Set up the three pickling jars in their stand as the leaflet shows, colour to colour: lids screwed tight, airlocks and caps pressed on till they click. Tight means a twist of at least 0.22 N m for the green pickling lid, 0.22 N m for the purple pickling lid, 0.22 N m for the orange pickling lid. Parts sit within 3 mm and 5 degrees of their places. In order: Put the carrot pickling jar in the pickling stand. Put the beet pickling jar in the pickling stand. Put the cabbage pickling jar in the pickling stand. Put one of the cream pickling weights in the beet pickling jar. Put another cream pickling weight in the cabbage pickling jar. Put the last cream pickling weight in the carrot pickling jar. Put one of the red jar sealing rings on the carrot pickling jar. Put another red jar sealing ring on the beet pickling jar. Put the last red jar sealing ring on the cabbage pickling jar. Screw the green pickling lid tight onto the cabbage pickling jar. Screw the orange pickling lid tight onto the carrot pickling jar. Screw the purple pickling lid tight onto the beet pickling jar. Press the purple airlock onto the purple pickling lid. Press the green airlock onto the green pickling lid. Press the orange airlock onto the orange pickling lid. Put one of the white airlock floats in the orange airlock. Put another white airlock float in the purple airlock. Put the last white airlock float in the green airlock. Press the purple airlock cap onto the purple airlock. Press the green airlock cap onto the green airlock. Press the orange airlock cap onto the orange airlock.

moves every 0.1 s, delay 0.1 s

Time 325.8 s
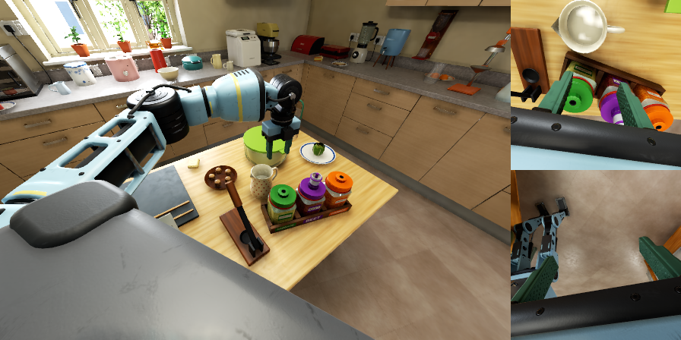C544 R632570230490597480590500456110e632526164 L521596365501600500591499541060e449543333 E526544

L452501526500496501500
L452500526500496500500
L451500526499496500500
L451500527500496500500
L452501526500496500500
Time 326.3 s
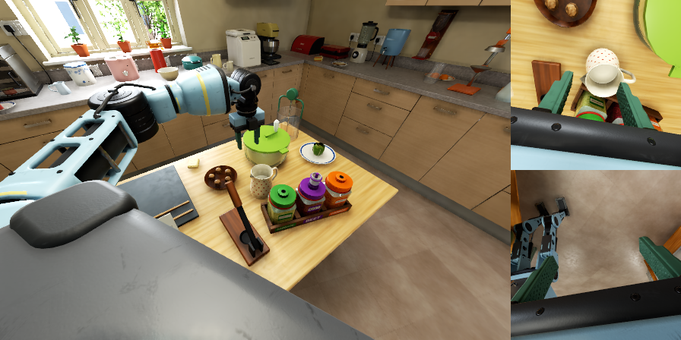C544 R632570229490597480590500456110e632526164 L495596380500600500588500548060e432542332 E526544

L452501526500496500500
L454501525500497500500
L461501522500497501500
L469500517
L479500511501498500500
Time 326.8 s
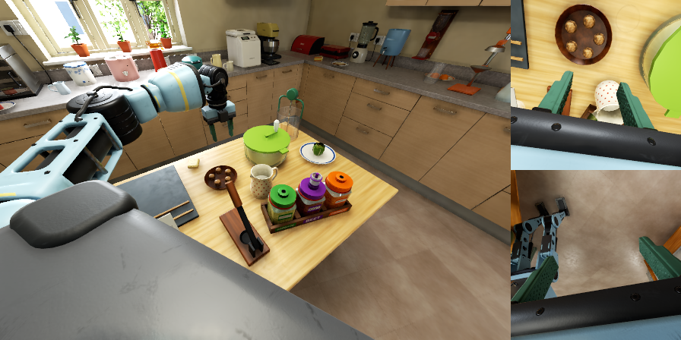C544 R632570229490597480590500456110e632526164 L470596393500600499584500554060e424543331 E526544

L487500507
L494500503
hold
hold
hold
hold
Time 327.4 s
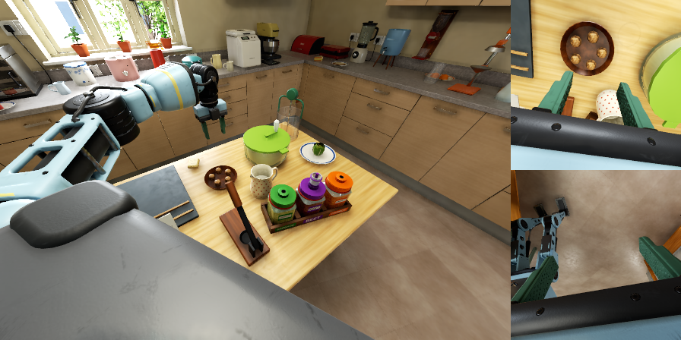C544 R632570229490597480590500456110e632526164 L464596397500600500583500555060e423544330 E526544

B498502501
B491507505
B481514510
B472521515
B465527518
B460531521
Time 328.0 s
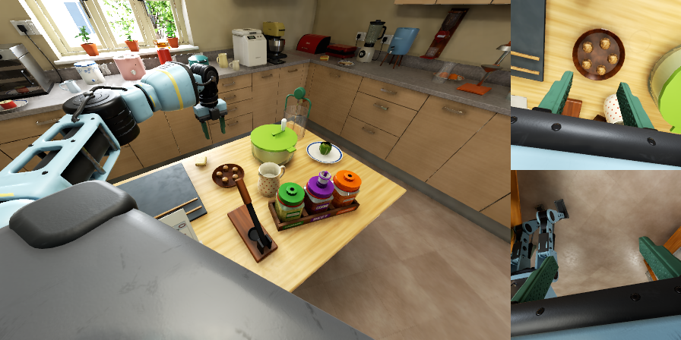C544 R631570230490597480590500456110e631526164 L463596397500600500583500555060e422543330 E526544

B459532522
B459531522
B462529520
B467525517
B476519513
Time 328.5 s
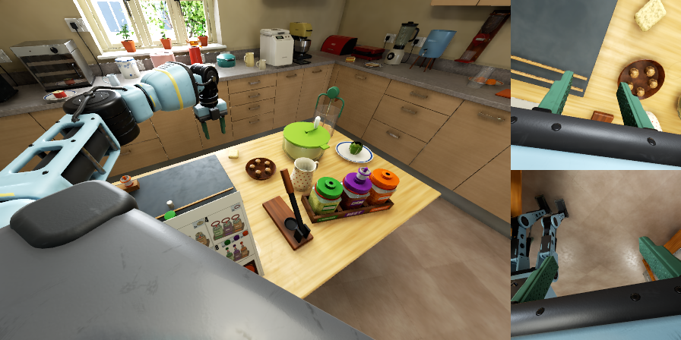C544 R632570229490597480590500456110e632526164 L464596397500600500583499555060e423544330 E526544

B485512508
B494505503
hold
hold
hold
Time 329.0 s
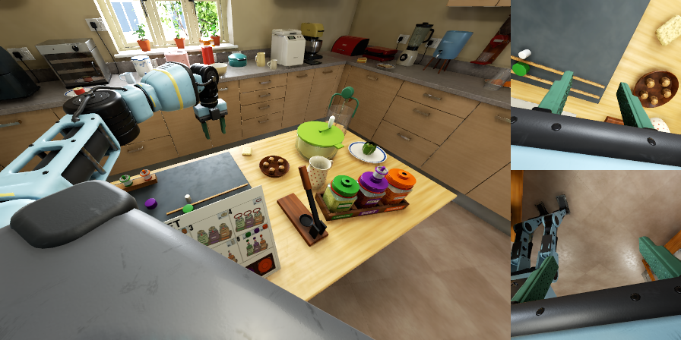C544 R632570229490597480590500456110e632526164 L464596397501600500583499555060e423544330 E526544

hold
hold
hold
hold
L495502499
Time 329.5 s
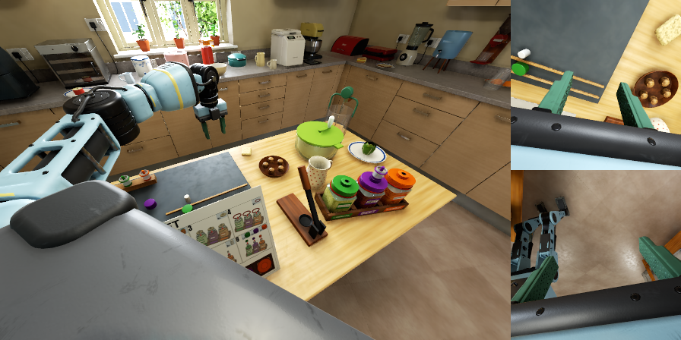C544 R632570229490597480590500456110e632526164 L464596397500600500583500555060e423544330 E526544

L487504497500499500500
L475507494500498500500
L465510492500497500500
L457513491500496500500
L453514490500496500500
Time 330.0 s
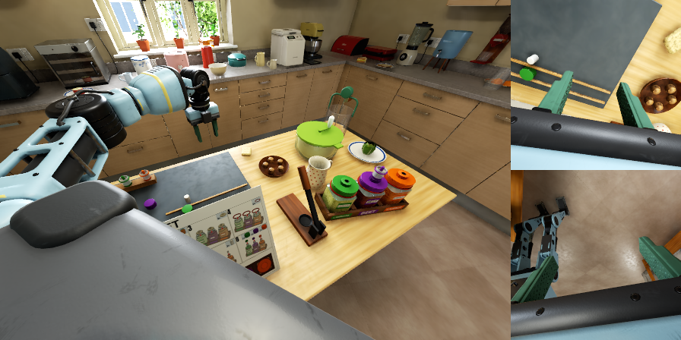C544 R632570229490597480590500456110e632526164 L454599395500600500582500558060e414545327 E526544

L451514489500496500500
L451514489500496500500
L452514488499496500500
L451514489500496500500
L452514489500496500500
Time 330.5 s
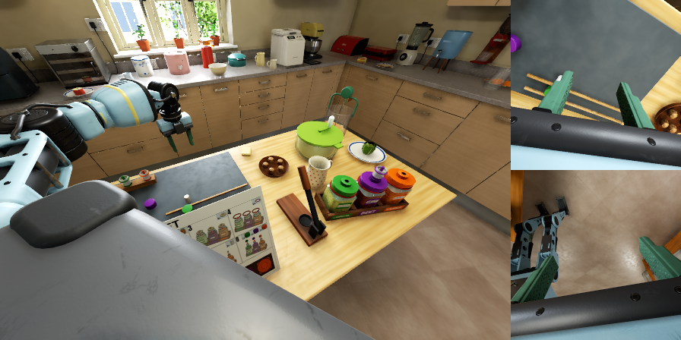C544 R632570229490597480590500456110e632526164 L428607389500600500577500564060e396548318 E526544

L451514489500496500500
L451514489500496500500
L451514489500496501500
L452514489500496501500
L452514489500496500500
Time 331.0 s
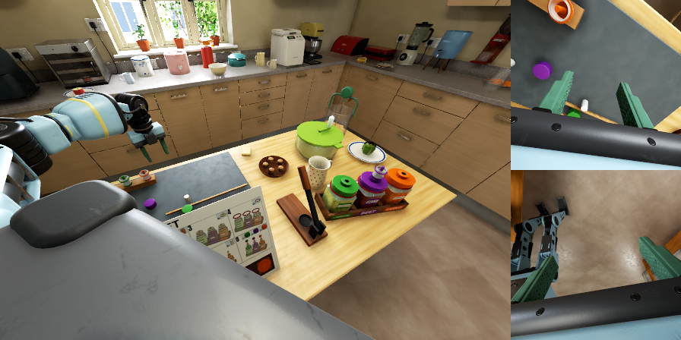C544 R632570229490597480590500456110e632526164 L401615384500600500572500569060e384550308 E526544

L452514489500496500500
L451513489500496500500
L453513490500496500500
L455512491500497501500
L463510492500497501500
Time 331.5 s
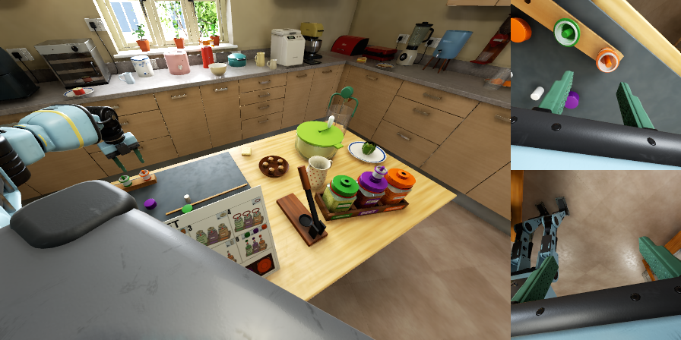C544 R632570229490597480590500456110e632526164 L375623378501600500567500574060e379551302 E526544

L471508493
L480505496501498500500
L488503498
L495502499
hold
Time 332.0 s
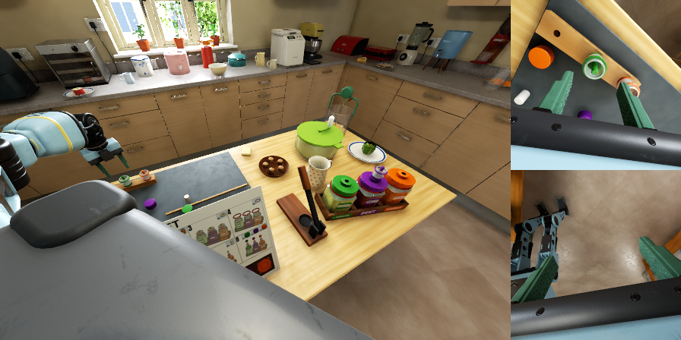C544 R632570229490597480590500456110e632526164 L361627375500600500564499577060e378552301 E526544

L500500500
hold
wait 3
L501499501
hold
L500500500
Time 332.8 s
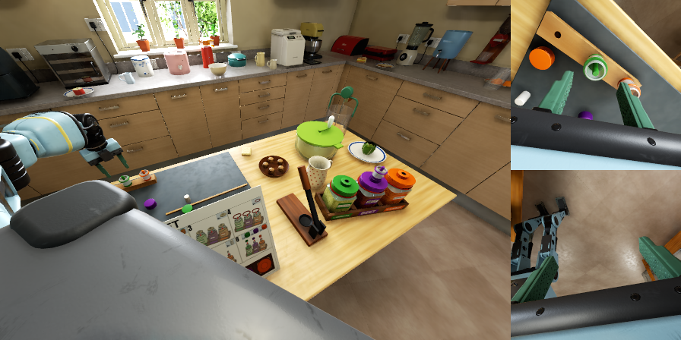C544 R632570229490597480590500456110e632526164 L361627375500600500564500577060e378552301 E526544

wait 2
L500505500
L499511500
L499516500
L499519500
L499521500500500501500
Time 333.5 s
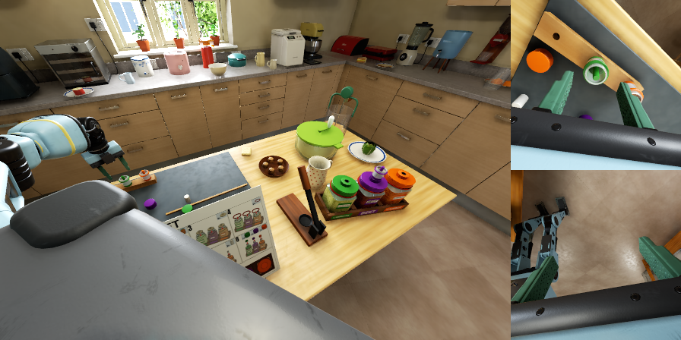C544 R632570229490597480590500456110e632526164 L360631375500600500564500577060e379554303 E526544

L499520501
L500515501
L500510500
hold
hold
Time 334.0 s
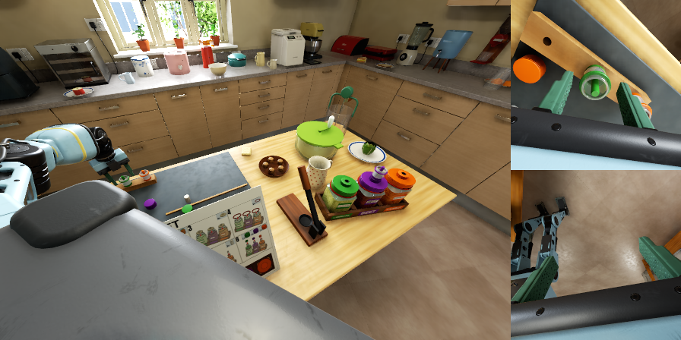C544 R632570229490597480590500456110e632526164 L360640375500600500564500577060e383558305 E526544

L500500500500500500469
hold
hold
hold
hold
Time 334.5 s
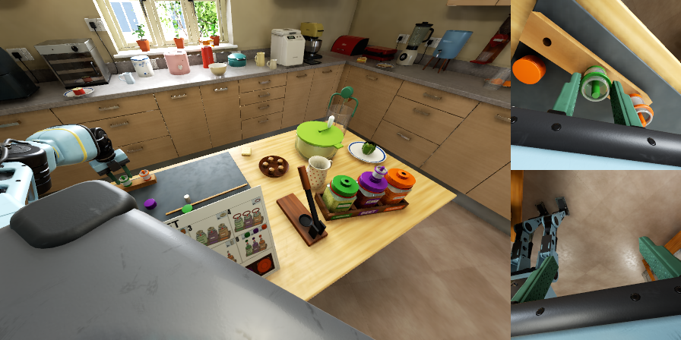C544 R632570229490597480590500456110e632526164 L360641375500600500564500577040e383558306 E526544

hold
L500495500
L500489500
L500480499
L501472499
L500466499499500499500
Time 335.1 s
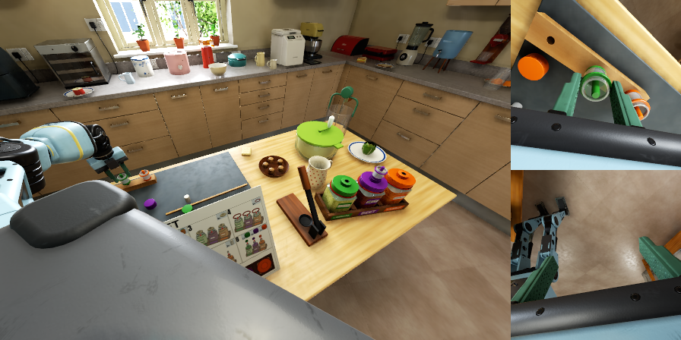C544 R632570229490597480590500456110e632526164 L360636375500600500564500577040e381556304 E526544

L501465500
L501470500
L501476500
L500484499
L500490500
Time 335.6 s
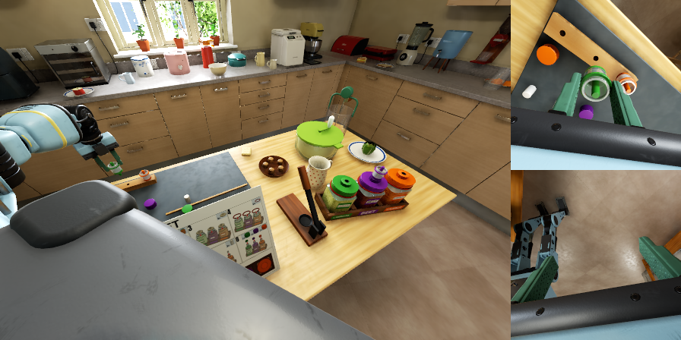C544 R632570229490597480590500456110e632526164 L360619375500600500564500577040e377550300 E526544

L500495500
hold
hold
B501499499
B504495491
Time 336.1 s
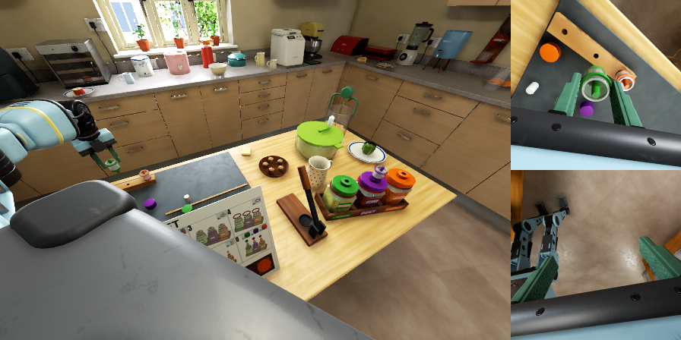C544 R632570229490597480590500456110e632526164 L360616375500600500564500577040e377550300 E526544

B510487477
B515479464
B517476460
B515479465
B509488480
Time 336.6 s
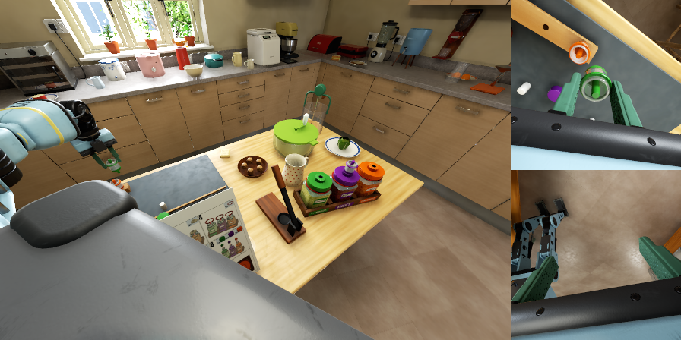C544 R631570229490597480590500456110e630526165 L360616375500600499564501577040e373550297 E526544

hold
hold
hold
hold
hold
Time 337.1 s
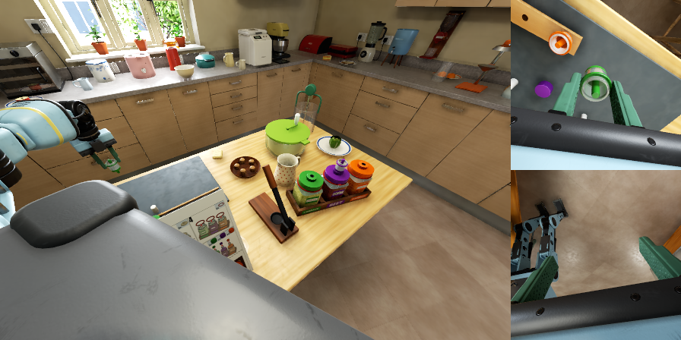C544 R632570229491597480590500456110e633526164 L360616375500600500564500577040e378550300 E526544

hold
hold
hold
hold
hold
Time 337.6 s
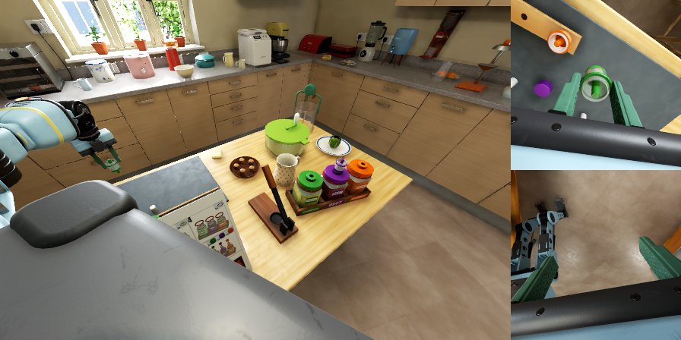C544 R632570229490597480590500456110e632526164 L360616375500600500564500577040e377550300 E526544

L507499500
L515499500500501500500
L528497500500503500500
L540496500500504500500
L550495500500504500500
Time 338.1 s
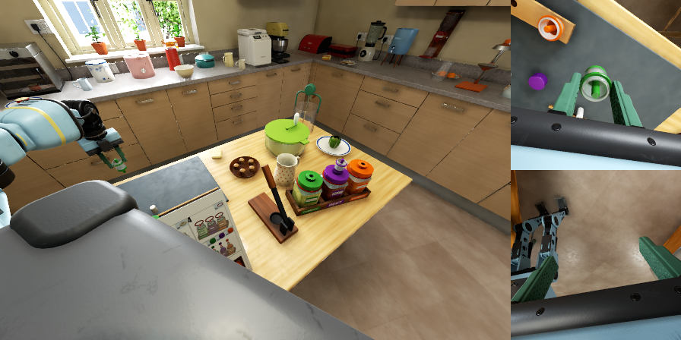C544 R632570229490597480590500456110e632526164 L369615375500600500566500575040e376549298 E526544

L553495500499504499500
L554496500499505499500
L555496500500505499500
L555495500500505500500
L555495500499505500500
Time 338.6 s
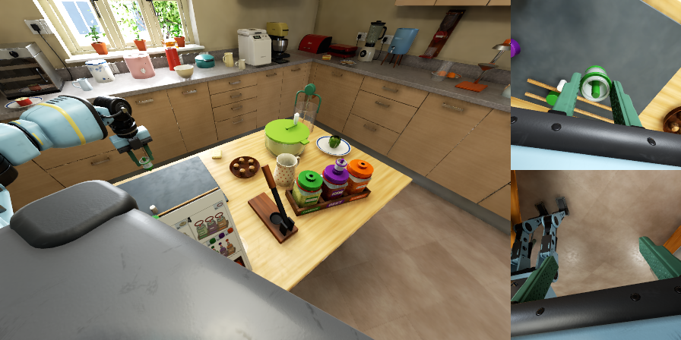C544 R632570229490597480590500456110e632526164 L398612374500600500572500569040e376549299 E526544

L554495501499505500500
L554495501500504500500
L555495500500504500500e517499518
L555495500500505499500
L555495501500505499500
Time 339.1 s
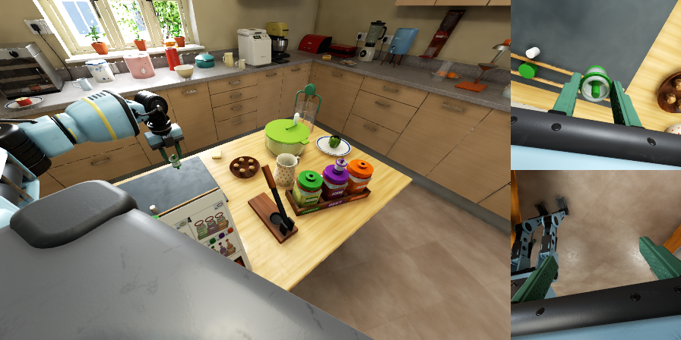C544 R632570229490597480590500456110e632526164 L428609374500600500578500563040e384550308 E526544

L555496500500505500500
L554495500500505500500
L555495500500505500500
L554495500500505500500
L554495500500505500500
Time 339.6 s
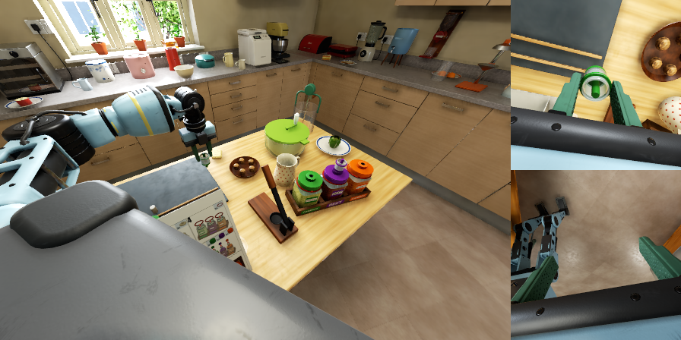C544 R632570229490597480590500456110e632526164 L458607374500600500583500555040e398551319 E526544

L555495501500504499500e538497519
L555495501500504499500
L555494500500505500500
L554495500501505500500
L555495500501505500500
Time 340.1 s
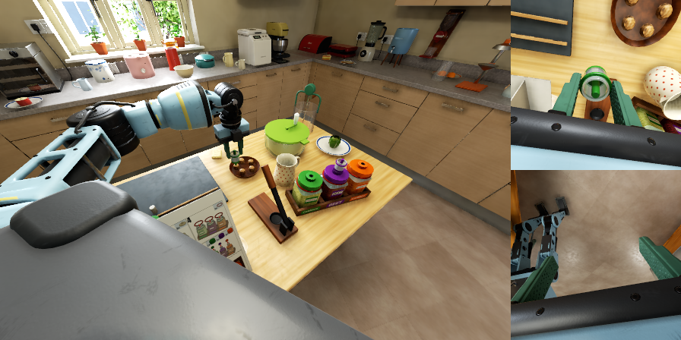C544 R631570229490597480590500456110e632526164 L487604373500600499588500548040e420551329 E526544

L554495500500505500500
L554495499500505500500
L555495498500505499500
L554494496501505499500
L553494493501504500500
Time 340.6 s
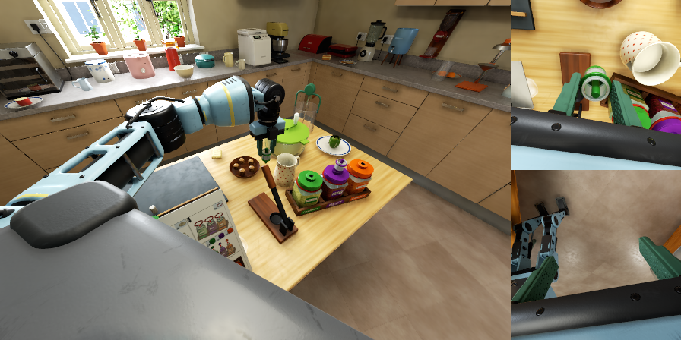C544 R631570229490597480590500456110e632526164 L517601372500600499592500539040e447550333 E526544

L551495488501504500500
L549496482500505500500
L546497477500505500500
L544498475500504500500
L537499477501504499500
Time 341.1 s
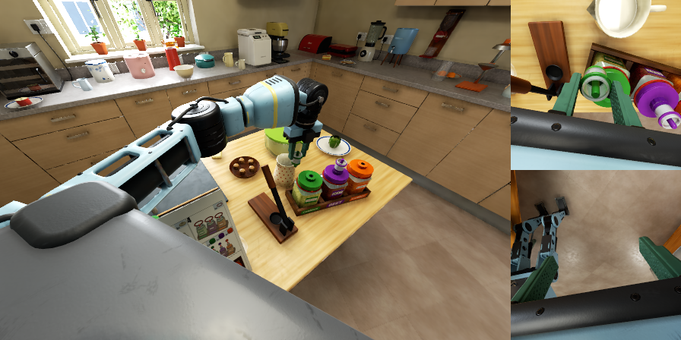C544 R631570229490597480590500456110e632526164 L544599363500600500595500531040e473547327 E526544

L530500481501503499500
L520501488500502500500
L512501493
L505500497
hold
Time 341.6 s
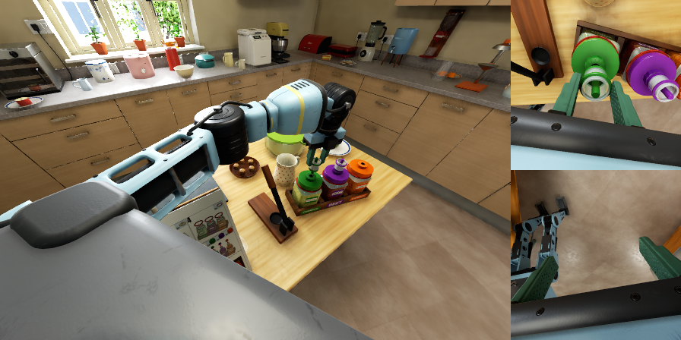C544 R631570229490597480590500456110e632526164 L556599355500600500596500527040e486547321 E526544

hold
hold
hold
L500501499
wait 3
L499503501501500500500
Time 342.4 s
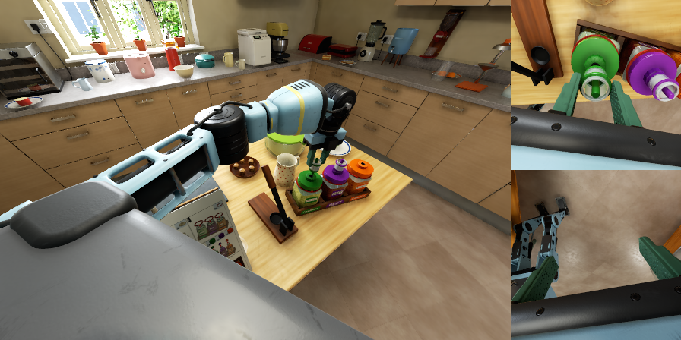C544 R631570229490597480590500456110e632526164 L556599355500600500596500528040e486547321 E526544

L498506502502500500500
L498508502
L499508501
L500507500
L500506500
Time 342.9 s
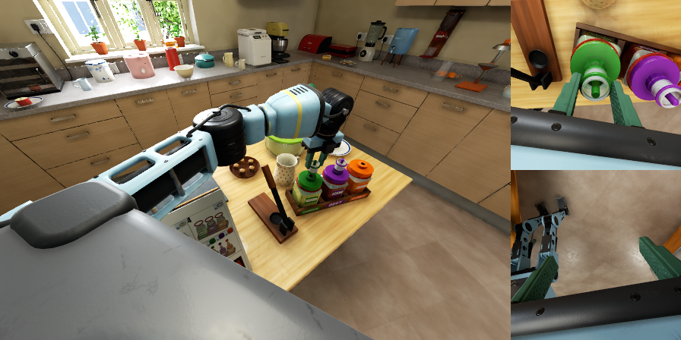C544 R631570229490597480590500456110e632526164 L555602356500600502596499528040e485549322 E526544

hold
hold
hold
L501500500
L501494500
L500489500
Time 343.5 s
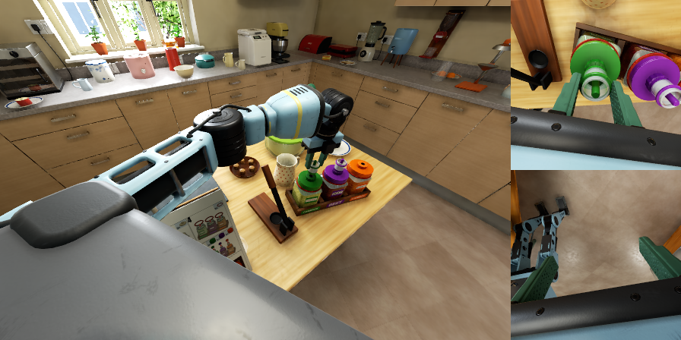C544 R632570229490597480590500456110e632526164 L555602356500600502596500528040e485549322 E526544

L500488499
L500493499
hold
hold
hold
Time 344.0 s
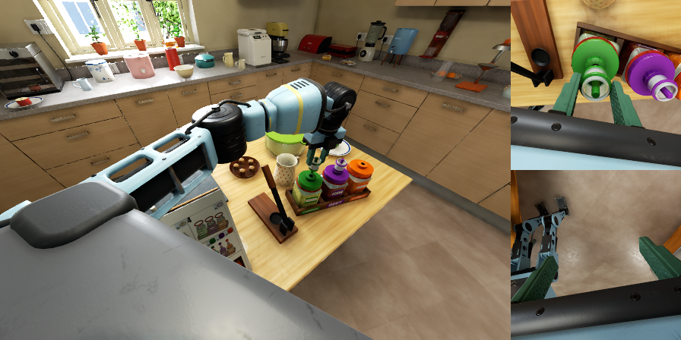C544 R631570229490597480590500456110e632526164 L555598356500600502596499528040e485547322 E526544

L500504500
L500508500499500500500
L500510500
L500509500
L500508500
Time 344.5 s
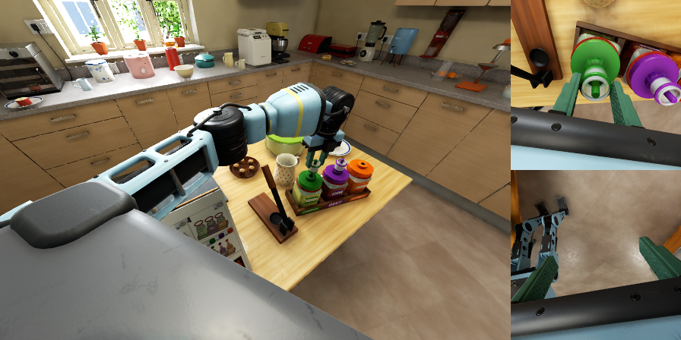C544 R631570229490597480590500456110e632526164 L556601356500600501596500527040e485548321 E526544

L500506500
L500503500
hold
hold
L500504501
L500508501
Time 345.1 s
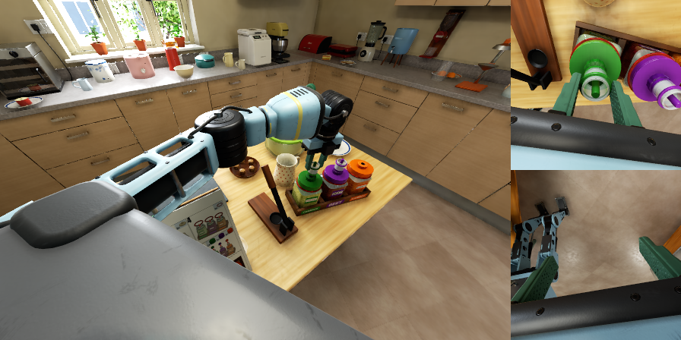C544 R631570229490597480590500456110e632526164 L556603355500600501596500527040e485549321 E526544

L500509500
L500508500
L500508500
L500507500
L500509500
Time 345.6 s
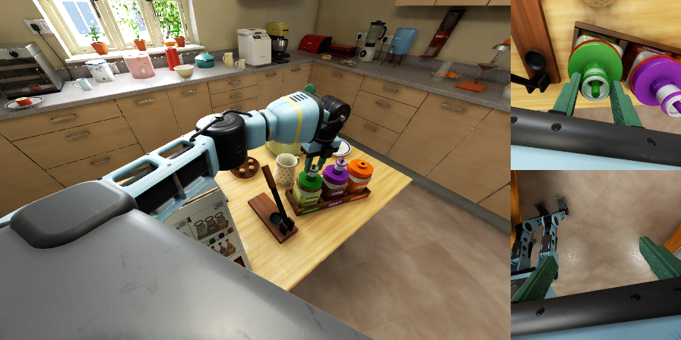C544 R632570229490597480590500456110e632526164 L556607356500600501596500528040e486551321 E526544

L500511501499500500500
hold
hold
L500506502
L500503502
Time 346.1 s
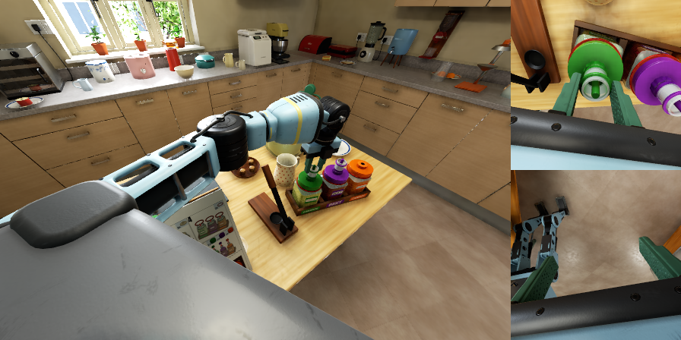C544 R632570229490597480590500456110e632526165 L556607356501600500596499527040e486552322 E526544

L500500502
L500499502
hold
hold
hold
L500499501501500500513
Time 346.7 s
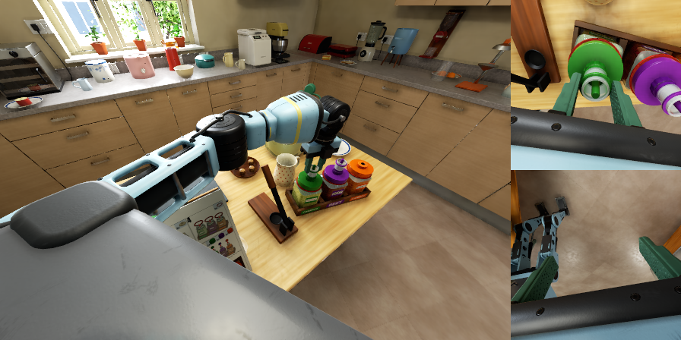C544 R631569229490597480590500456110e632526164 L556607355501600500596500527040e485551321 E526544

L500499500
L500495499
L499488499499500500507
L497476500499499500500
L492468500
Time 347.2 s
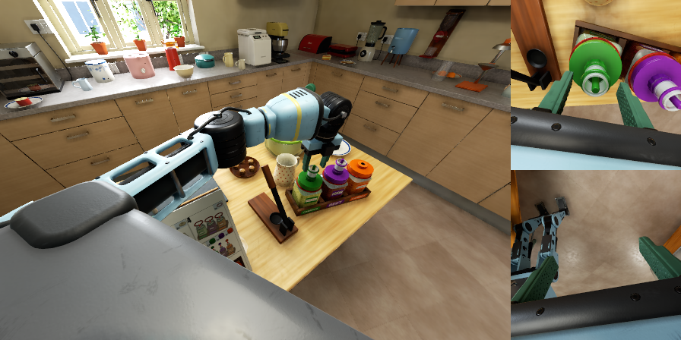C544 R631570229490597480590500456110e632526164 L555603355501600500596499528060e485550322 E526544

L478469500500498501500
L464474501500496501500
L454479502499495500500
L450482501499495500500
L448487501499495500500
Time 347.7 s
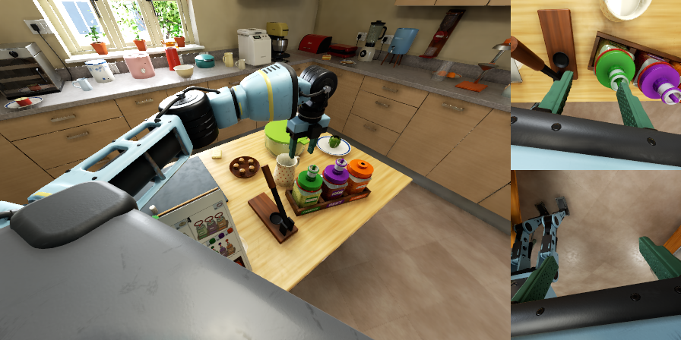C544 R632570229490597480590500456110e632526164 L539588356500600500594500534060e468543329 E526544

L447491501499495500500
L447495501499495500500
L446498501499495501500
L445502501500495501500
L446504501500495501500
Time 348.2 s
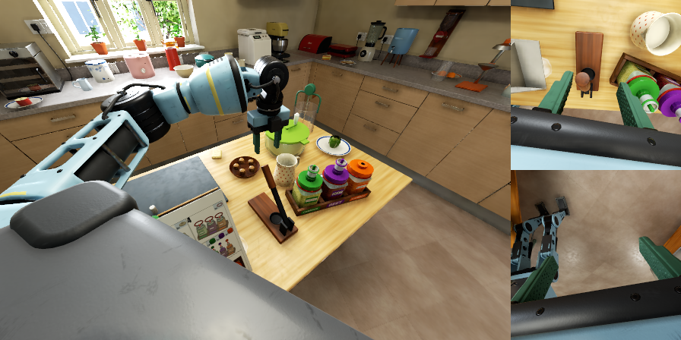C544 R631570229490597480590500456110e632526164 L510585357500600500591500542060e439543333 E526544

L446506501499495500500
L447508502499495500500
L447510502500495500500
L448511501500495501500
L448513501499494501500
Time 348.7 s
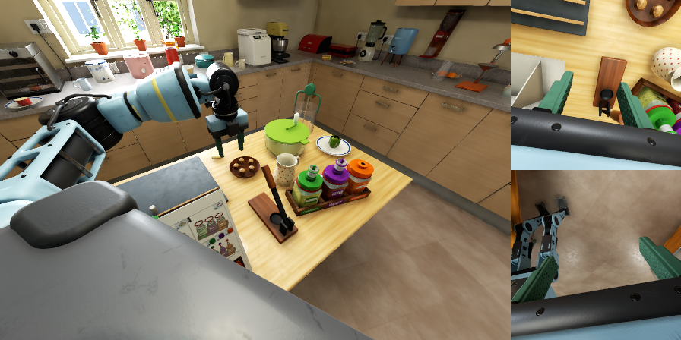C544 R631570229490597480590500456110e632526164 L481589358501600500586499551060e413546327 E526544

L449513501499495500500e461501478
L449514501500495500500
L449514502500495500500
L448516502500495500500
L448514501500495500500
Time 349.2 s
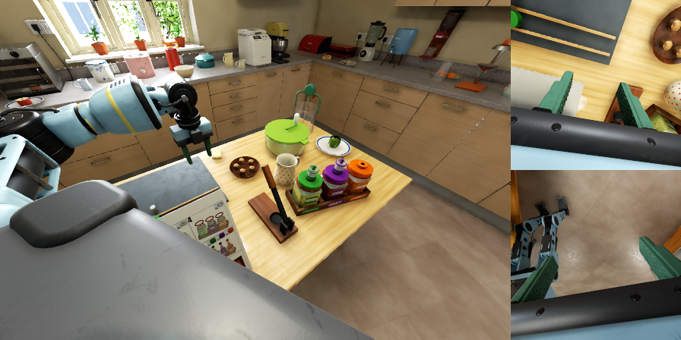C544 R632570230490597480590500456110e632526164 L453597360500600500581500559060e392548315 E526544

L449513501500495501500
L449514501500495501500
L448515502500495500500
L448514502500495500500
L448514501500494500500
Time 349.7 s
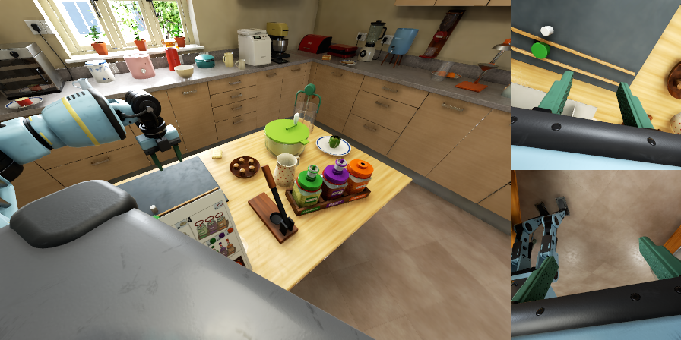C544 R632570230490597480590500456110e632526164 L425605361500600500575500566060e377548301 E526544

L448514501500494500500
L448514501501495500500
L449514501501495501500
L449514501500495501500
L449514502500495500500
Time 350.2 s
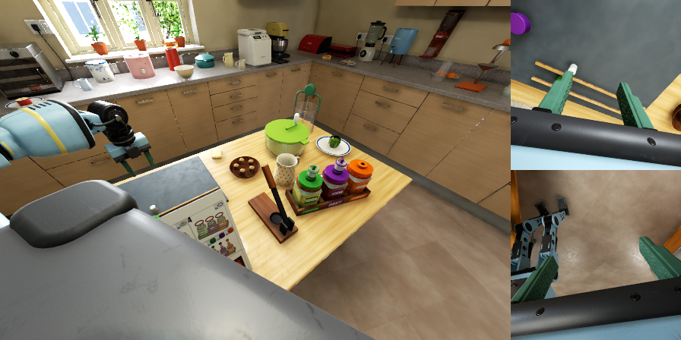C544 R632570230490597480590500456110e632526164 L397613362500600500568500573060e370546289 E526544

L448514502500495500500
L448514502501495500500
L448514501501495501500
L448514501500495501500
L451513502500495500500
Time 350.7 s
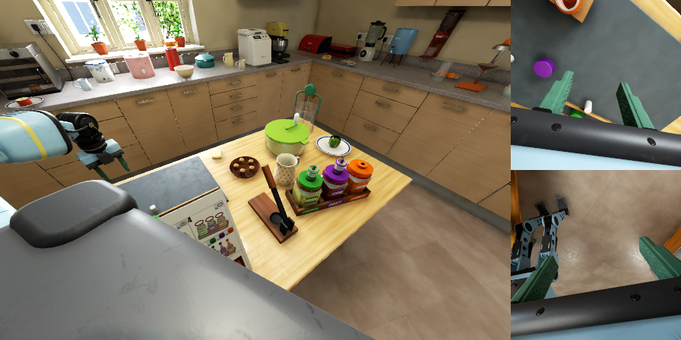C544 R632570230490597480590500456110e632526164 L369621363500600500561500579060e369546287 E526544

L453513502500495500500
L460511502501496501500
L468508501501497501500
L478505500
L487503500500499501500
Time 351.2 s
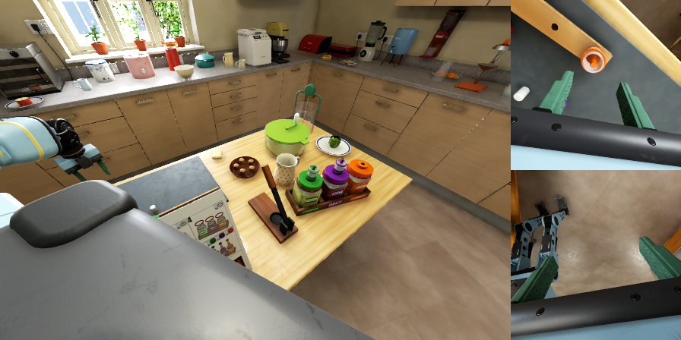C544 R632570230490597480590500456110e632526164 L347627364501600500555500584060e372550293 E526544

L494502501500499501500
hold
L500500500
hold
hold
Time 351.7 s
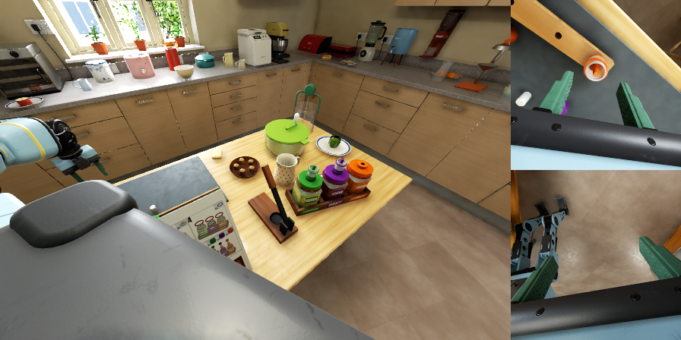C544 R632570230490597480590500456110e632526164 L345627364500600500554500584060e373551294 E526544

hold
hold
L500499501
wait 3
L500505500
L500511500
